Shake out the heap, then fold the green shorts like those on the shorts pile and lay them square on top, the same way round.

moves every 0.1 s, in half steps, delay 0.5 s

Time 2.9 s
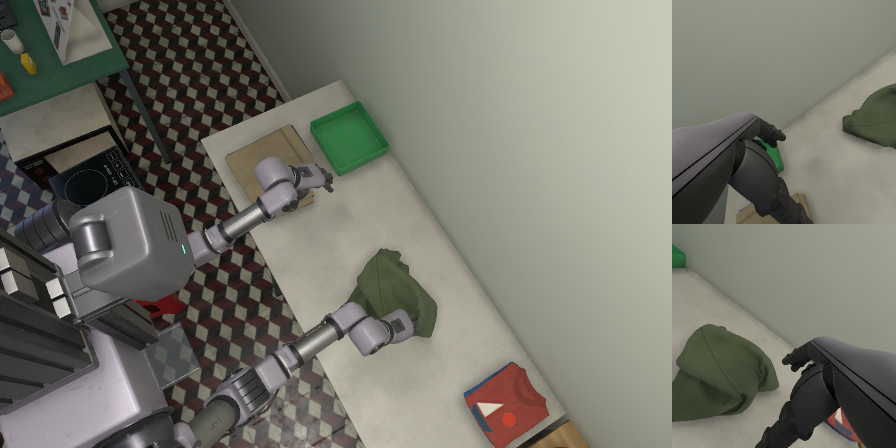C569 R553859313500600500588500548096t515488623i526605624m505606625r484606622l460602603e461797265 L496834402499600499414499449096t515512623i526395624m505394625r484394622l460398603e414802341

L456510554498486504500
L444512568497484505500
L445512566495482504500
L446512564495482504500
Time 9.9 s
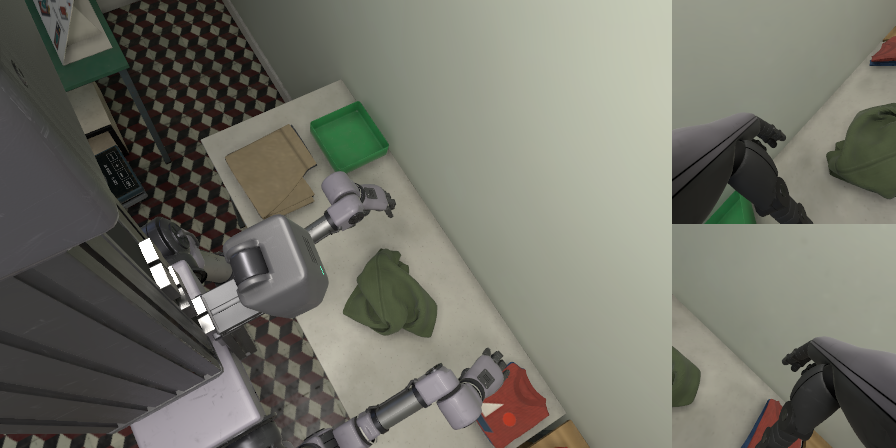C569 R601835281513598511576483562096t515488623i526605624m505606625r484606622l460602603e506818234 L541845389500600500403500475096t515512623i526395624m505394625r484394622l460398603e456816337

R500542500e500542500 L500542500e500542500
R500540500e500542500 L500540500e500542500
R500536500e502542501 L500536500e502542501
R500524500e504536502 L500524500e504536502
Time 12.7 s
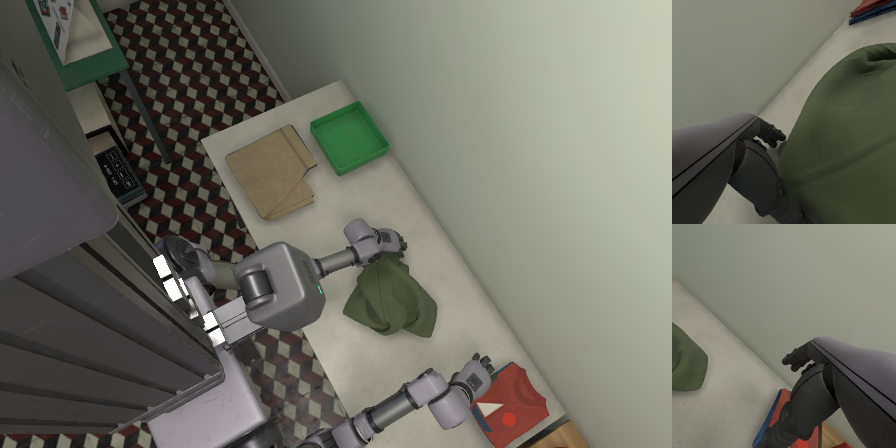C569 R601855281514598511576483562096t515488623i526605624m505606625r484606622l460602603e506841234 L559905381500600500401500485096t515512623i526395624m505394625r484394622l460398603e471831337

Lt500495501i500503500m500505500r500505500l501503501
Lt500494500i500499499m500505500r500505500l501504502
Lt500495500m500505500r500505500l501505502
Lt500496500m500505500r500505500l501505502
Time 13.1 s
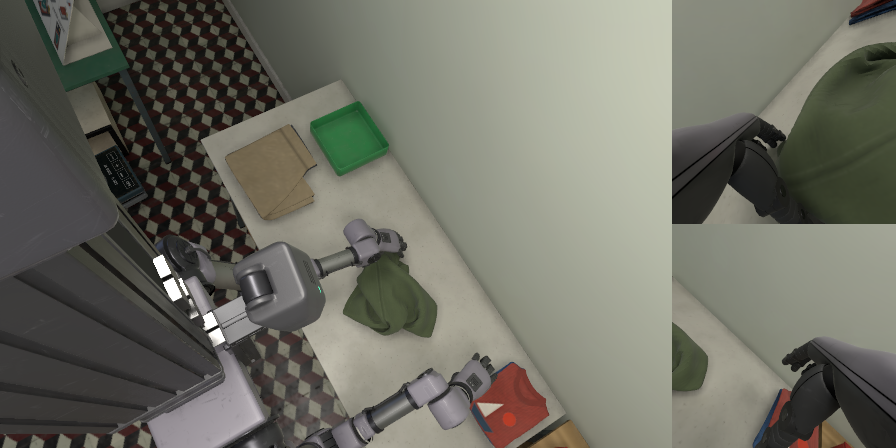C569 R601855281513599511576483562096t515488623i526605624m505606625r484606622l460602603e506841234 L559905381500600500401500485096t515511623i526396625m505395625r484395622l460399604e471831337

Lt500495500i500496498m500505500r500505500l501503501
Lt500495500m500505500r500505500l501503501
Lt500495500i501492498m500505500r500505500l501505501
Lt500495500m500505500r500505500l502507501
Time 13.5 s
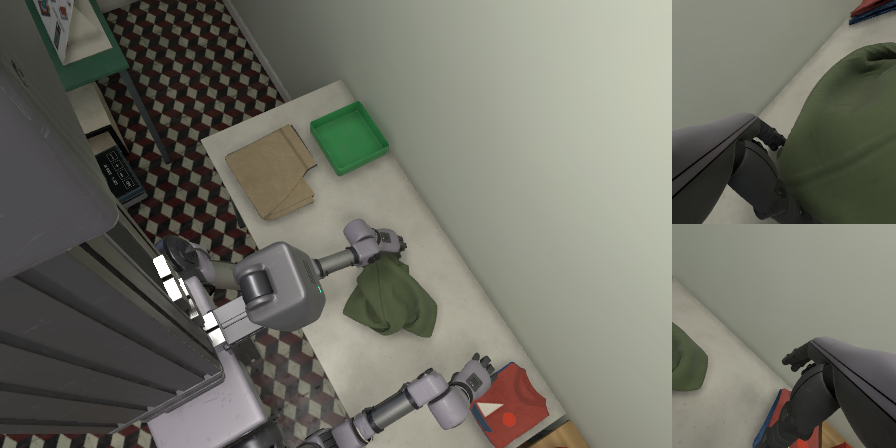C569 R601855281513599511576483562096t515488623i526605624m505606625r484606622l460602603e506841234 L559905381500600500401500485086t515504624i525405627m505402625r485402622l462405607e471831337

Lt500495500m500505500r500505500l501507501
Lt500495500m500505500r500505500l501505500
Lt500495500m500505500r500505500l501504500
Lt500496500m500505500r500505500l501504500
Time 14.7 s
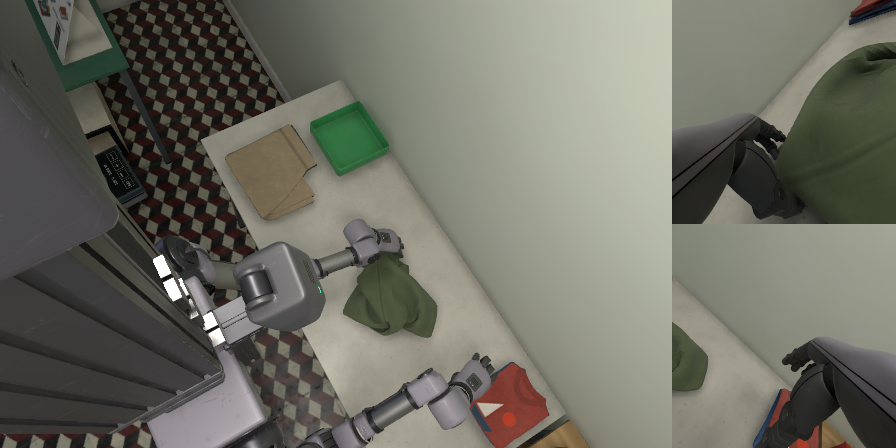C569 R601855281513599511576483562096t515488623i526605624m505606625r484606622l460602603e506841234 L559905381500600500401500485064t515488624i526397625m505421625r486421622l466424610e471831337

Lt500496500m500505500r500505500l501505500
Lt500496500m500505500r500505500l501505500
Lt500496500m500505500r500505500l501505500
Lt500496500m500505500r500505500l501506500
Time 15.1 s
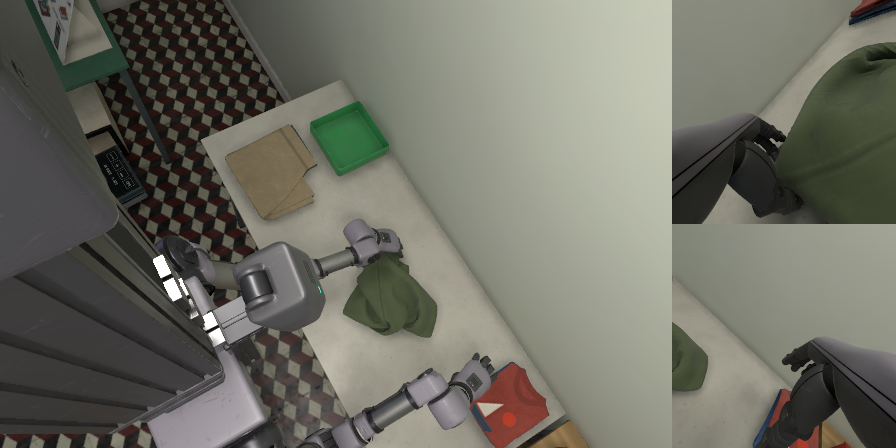C569 R601855281513599511576483562096t515488623i526605624m505606625r484606622l460602603e506841234 L559905381500600500401500485057t515484624i526397625m505427625r487428622l467429610e471831337

Lt500496500m500505500r500505500l501506500
Lt500496500m500505500r500505500l501506500
Lt500495500m500506500r500505500l501506500
Lt500495500m500506500r500505500l501506500
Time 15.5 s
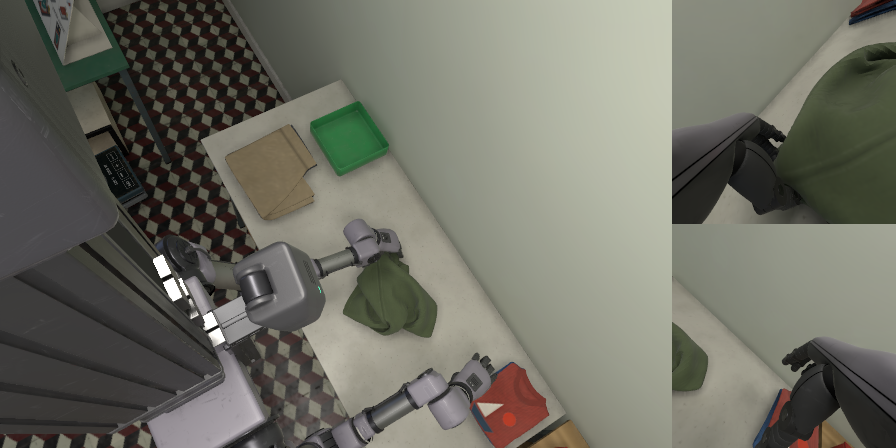C569 R601855281513599511576483562096t515488623i526605624m505606625r484606622l460602603e506841234 L559905381500600500401500485050t515480624i526397625m505434625r488434622l468436610e471831337

Lt500495500m500506500r500505500l501506500
Lt500495500m500506500r500505500l501505499
Lt500495500m500506500r500505500
Lt500495500m500507499r500505500
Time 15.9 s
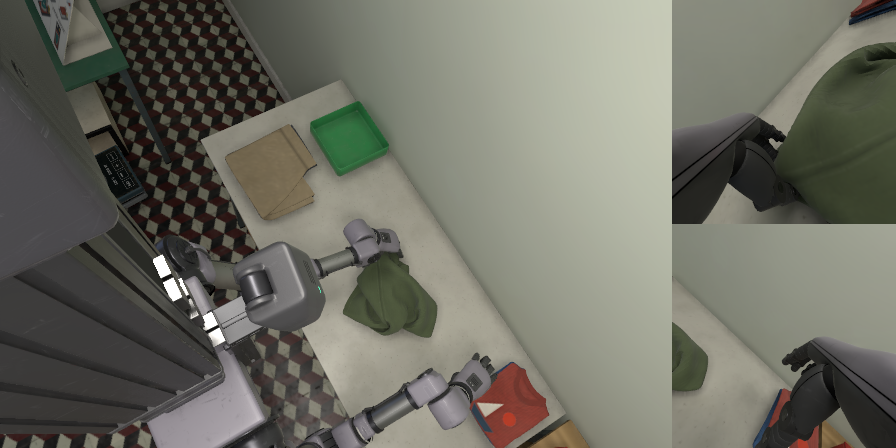C569 R601855281513599511576483562096t515488623i526605624m505606625r484606622l460602603e506841234 L559905381500600500401500485042t515476625i526397625m505440626r488441622l470443610e471831337

Lt500494500r500505500
Lt500494500
Lt500494500
Lt500493499
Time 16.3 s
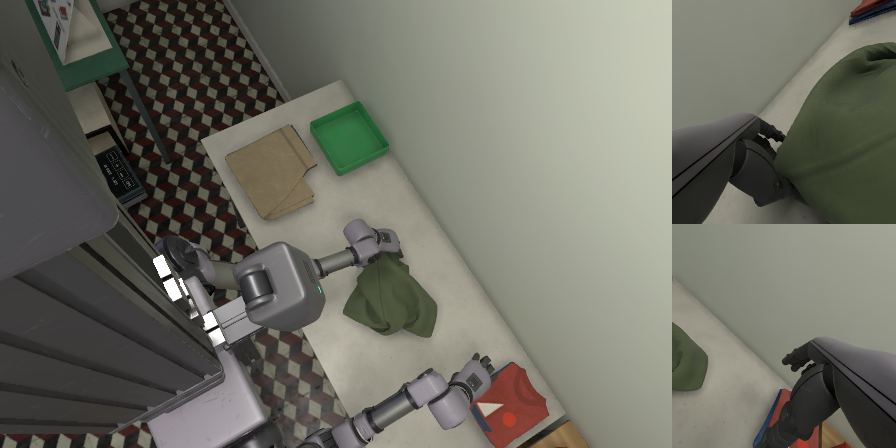C569 R601855281513599511576483562096t515488623i526605624m505606625r484606622l460602603e506841234 L559905381500600500401500485033t515470625i526397625m505447626r489447622l471451609e471831337

Lt500492499r500501500
Lt500491499
Lt501487496i500505502m500505498r498481500l497484501
Lt504470486i499515503m500511494r498477500l496479501
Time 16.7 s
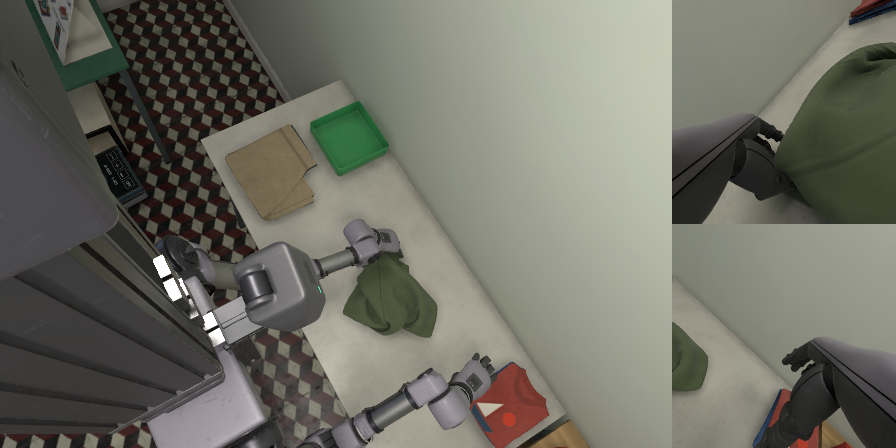C569 R601855281513599511576483562096t515488623i526605624m505606625r484606622l460602603e506841234 L559905380500600500401500485026t515465625i526397625m505451626r489452622l472451609e471831337

Lt507456473i498525504m500517491r498482499
Lt507457470i498523502m500519489
Lt504471478i499516500
Lt501481485
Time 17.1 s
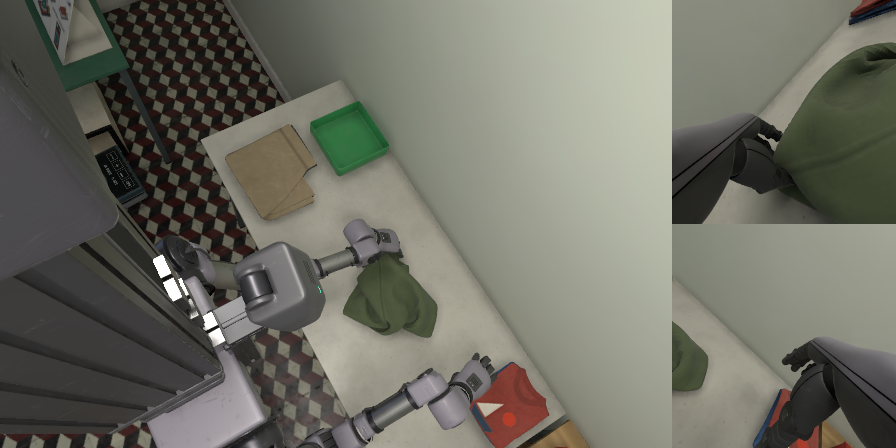C569 R601855281513599511576483562096t515488623i526605624m505606625r484606622l460602603e506841234 L559905380500600500401500485024t515462626i526397625m505449627r489452622l471451609e471831337

hold
hold
hold
L498468499499500497500
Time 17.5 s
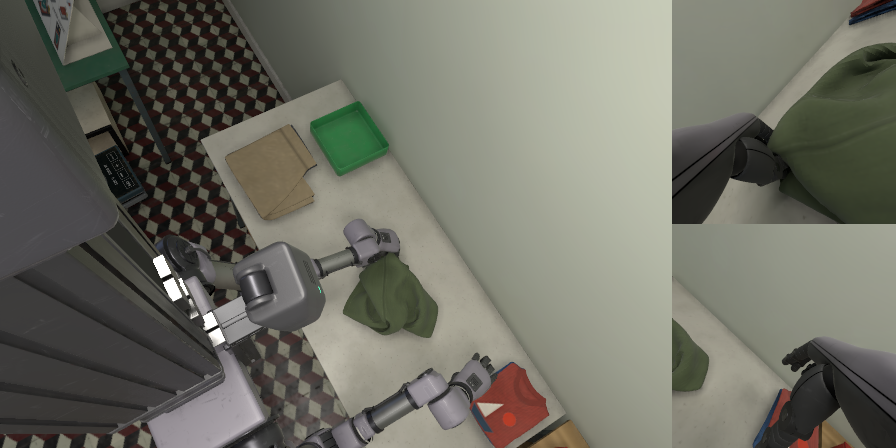C569 R601855281513599511576483562096t515488623i526605624m505606625r484606622l460602603e506841234 L559905381500600500401500485000t520437615i524418629m505450627r487431621l467431610e471831337

L496436500501500494500
L496422500502500492500
L496422498501500494500
L496422498499500493500i500507500
L496422498500500491500i500507500
L496424498501500494500
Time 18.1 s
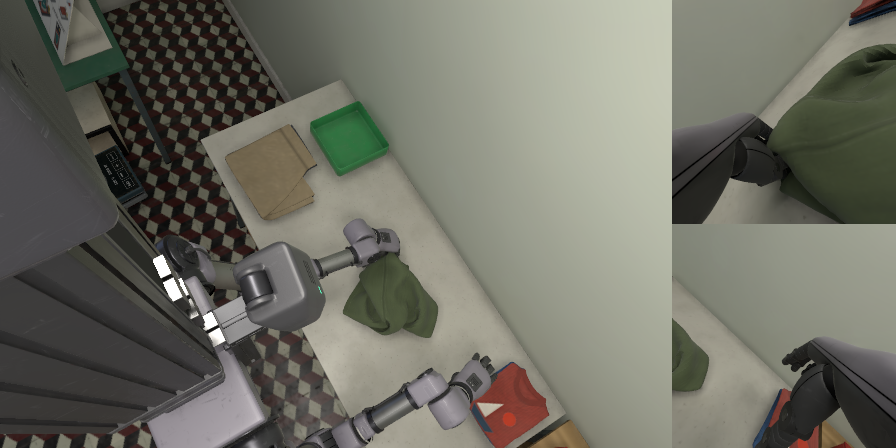C569 R601855281513598511576483562096t515488623i526605624m505606625r484606622l460602603e506841234 L559902380501600500401501485000t520437615i523420629m505450626r487431621l467430610e470832336

L496422498501500494500
L498422499499500493500
L496422500500500491500
L496418500501500489500
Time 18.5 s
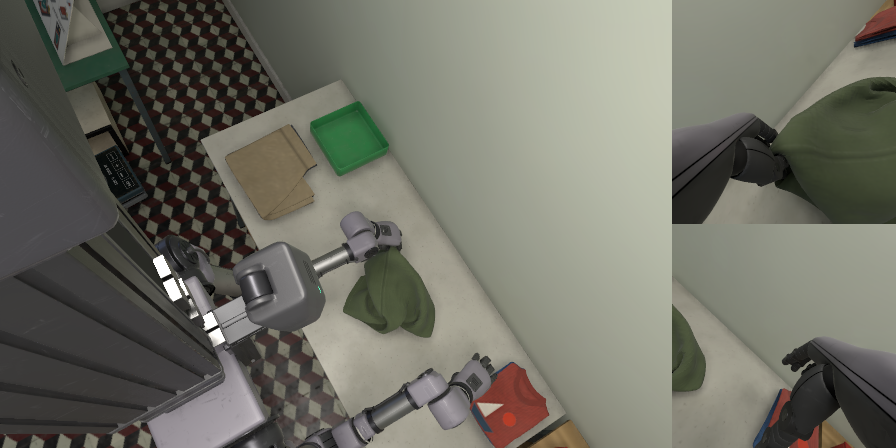C569 R601855281513599511576483562096t515488623i526605624m505606625r484606622l460602603e506841234 L558886380506600501401506485000t520437615i523420629m505450626r487431621l467430610e465835332

L497412501502498488500
L498412499502498488500
L498410499502498488500
L497410501502498488500
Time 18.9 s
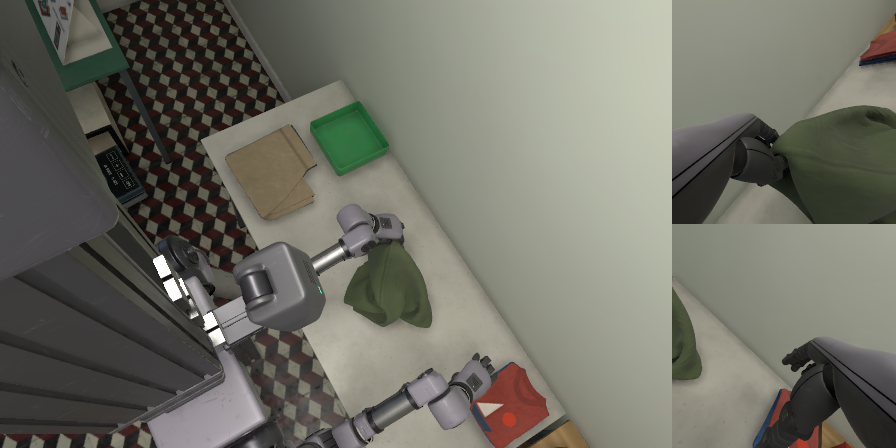C569 R601855281513599511576483562096t515488623i526605624m505606625r484606622l460602603e506841234 L558869380512599502402512485000t520437615i523420629m505450626r487431621l467430610e464836330

L497410501503498486500
L497410501503498486500
L498410499502498488500
L498410499502498488500
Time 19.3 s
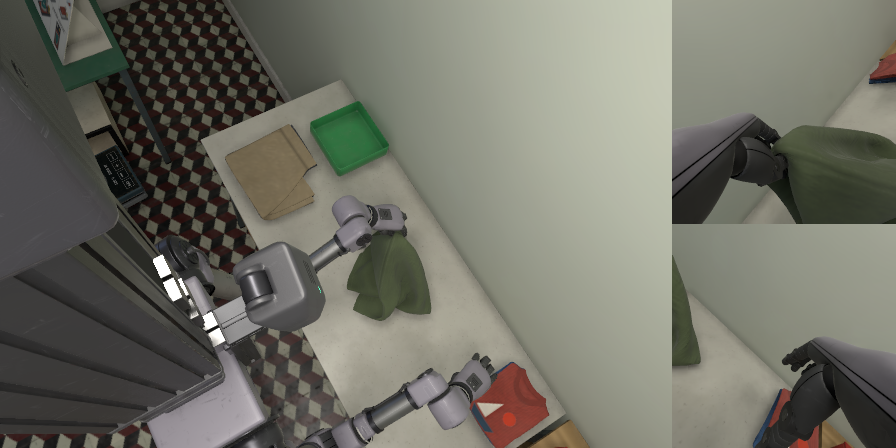C569 R601855281513599511576483562096t515488623i526605624m505606625r484606622l460602603e506841234 L557851380520598504403520484000t520437615i523420629m505450626r487431621l467430610e465835328

L497408501501498485500
L497410501503498486500
L497412501502498488500
L498410499503498486500
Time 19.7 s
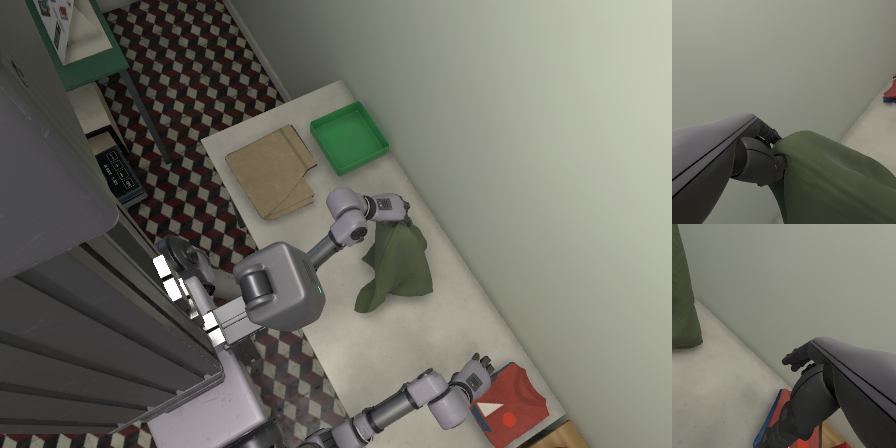C569 R601856281513599511576483562096t515488623i526605624m505606625r484606622l460602603e506841234 L557832380530595506406530483000t520437615i523420629m505450626r487431621l467430610e468834328

L497412501503498486500
L496410500502498488500
L498410499502498488500
L498412499503498486500
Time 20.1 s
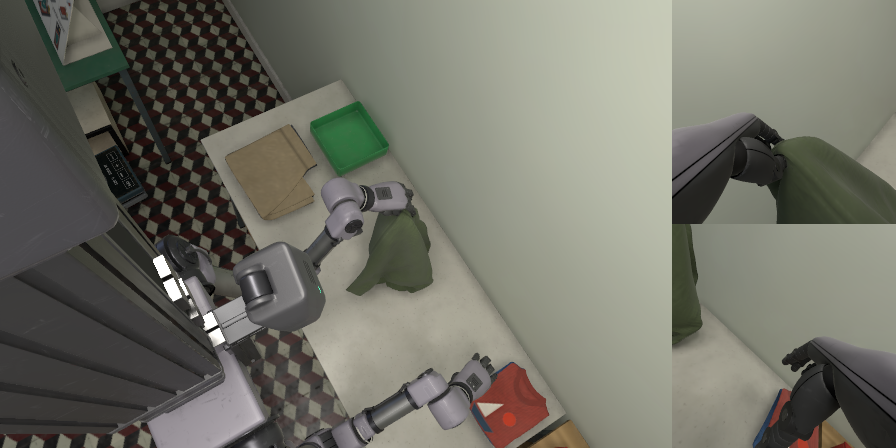C569 R601856281513599511576483562096t515488623i526605624m505606625r484606622l460602603e506841234 L556813380539592509410540482000t520437615i523420629m505450626r487431621l467430610e474830329

L496412498501498485500
L496410500501498485500
L497410501503498486500
L497410501503498486500i500507500
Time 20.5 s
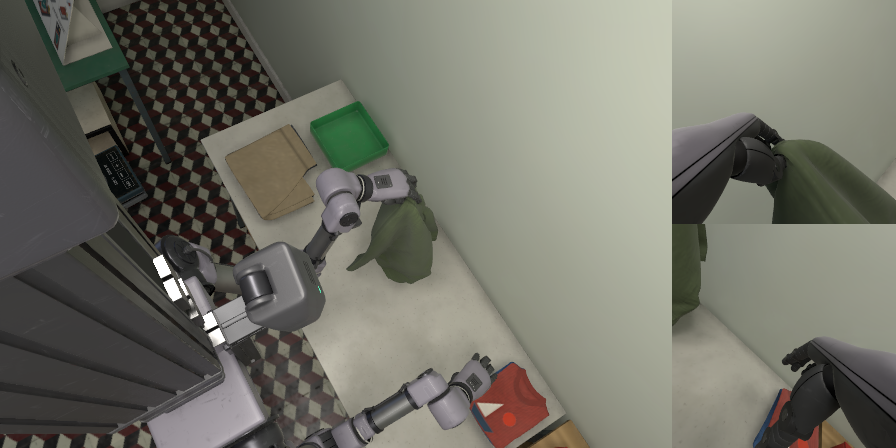C569 R601856281513599511576483562096t515488623i526605624m505606625r484606622l460602603e506841234 L556794380547587511414549482000t520437615i523420629m505450626r487431621l467430610e481825331

L498420499502498488500i500507500
L498448499i500507500
Li500507500
hold
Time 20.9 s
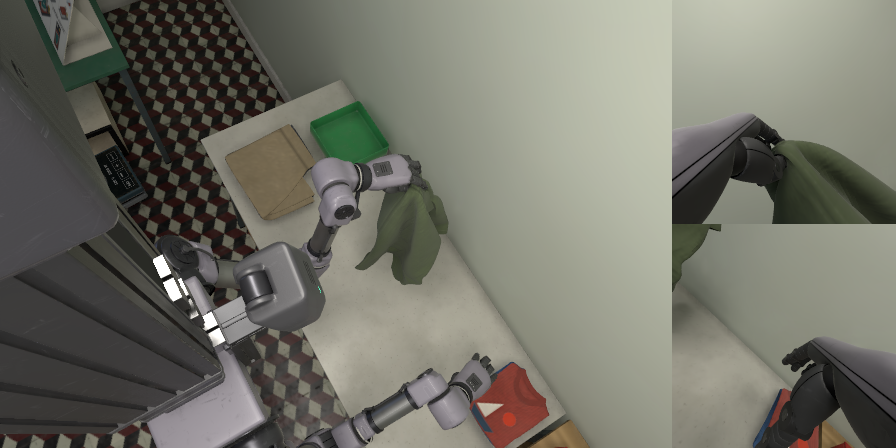C569 R601856281513598511576483562096t515488623i526605624m505606625r484606622l460602603e506841234 L556775380556582513420557481000t520437615i523420629m505450626r487431621l467430610e488817334

hold
hold
hold
hold
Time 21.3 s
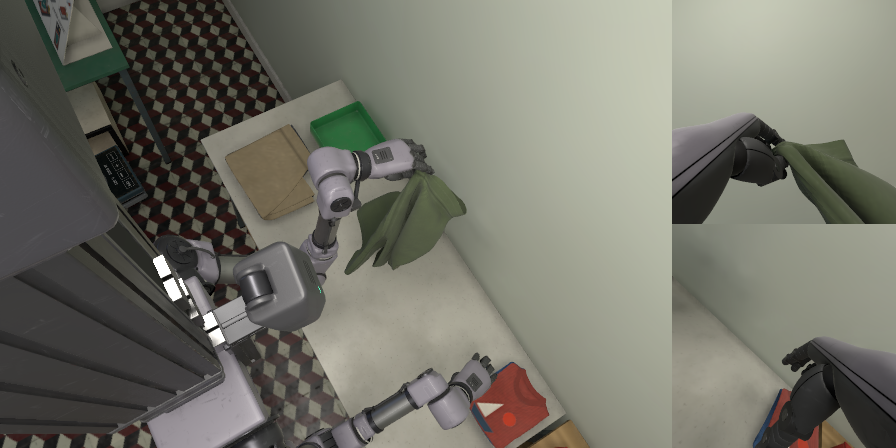C569 R601855281514598511576483562096t515488623i526605624m505606625r484606622l460602603e506841234 L555759380562577515426564481000t520437615i523420629m505450626r487431621l467430610e494809338

hold
hold
hold
hold
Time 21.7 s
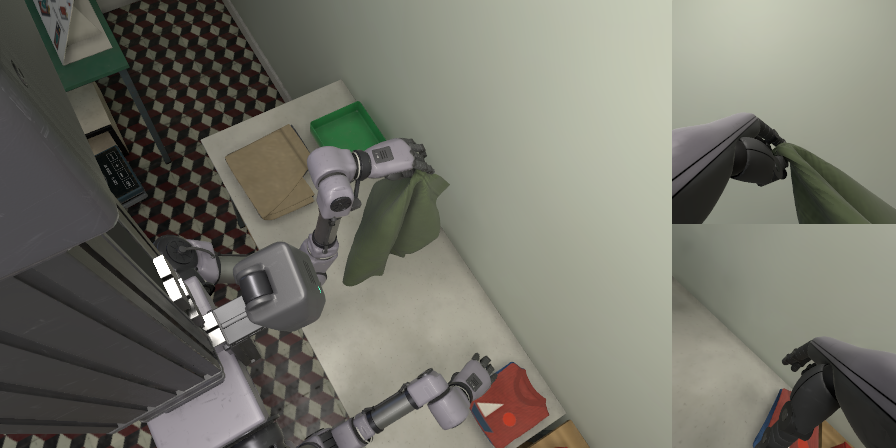C569 R601855281513599511576483562096t515488623i526605624m505606625r484606622l460602603e506841234 L555759380562577515425564481000t520437615i523420629m505450626r487431621l467430610e494809338

hold
hold
hold
hold
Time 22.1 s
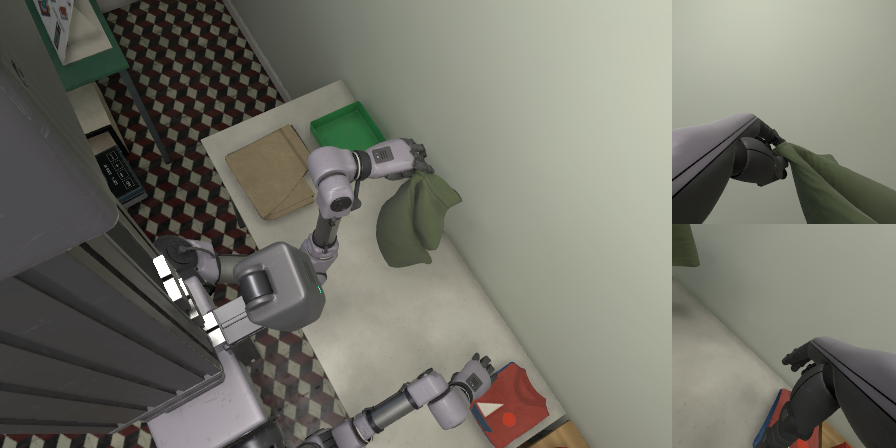C569 R601855281513599511576483562096t515488623i526605624m505606625r484606622l460602603e506841234 L555759380562577515425564481000t520437615i523420629m505450626r487431621l467430610e494809338

hold
hold
hold
hold
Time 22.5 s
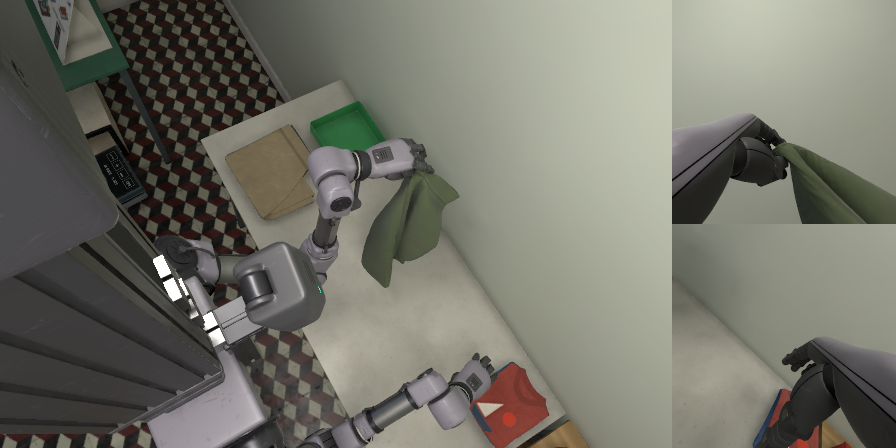C569 R601855281513599511576483562096t515488623i526605624m505606625r484606622l460602603e506841234 L555759380562577515425564481000t520437615i523420629m505450626r487431621l467430610e494809338

hold
hold
hold
hold
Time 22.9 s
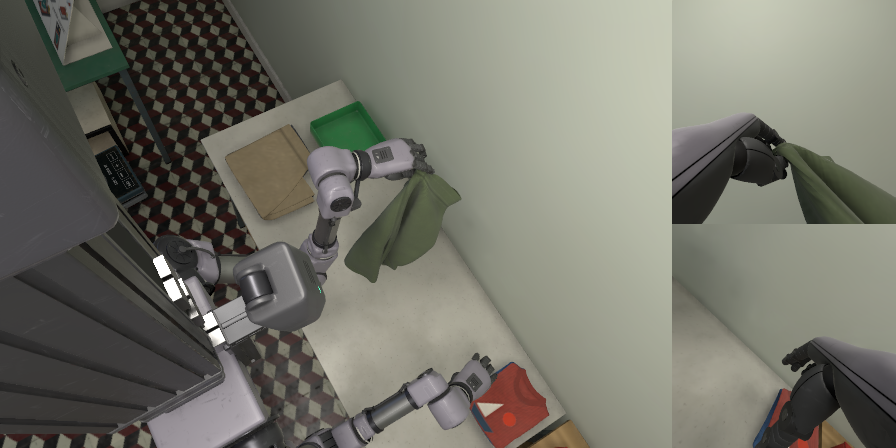C569 R601855281513599511576483562096t515488623i526605624m505606625r484606622l460602603e506841234 L555759380562577515425564481000t520437615i523420629m505450626r487431621l467430610e494809338

hold
hold
hold
hold
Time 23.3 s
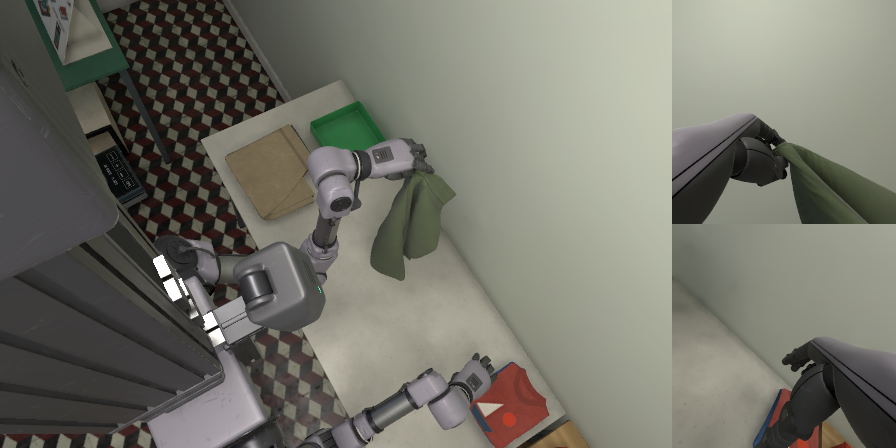C569 R601855281513599511576483562096t515488623i526605624m505606625r484606622l460602603e506841234 L555759380562577515425564481000t520437615i523420629m505450626r487431621l467430610e494809338

hold
hold
hold
hold
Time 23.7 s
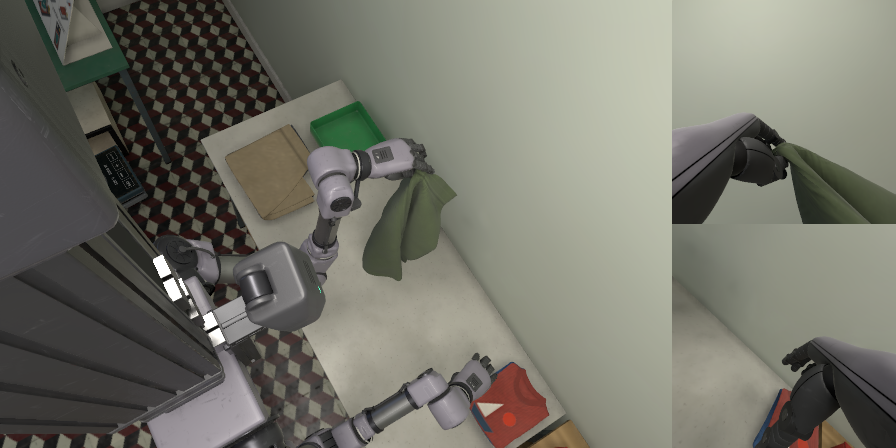C569 R601856281513599511576483562096t515488623i526605624m505606625r484606622l460602603e506841234 L555759380562577515425564481000t520437615i523420629m505450626r487431621l467430610e494809338

hold
hold
hold
hold
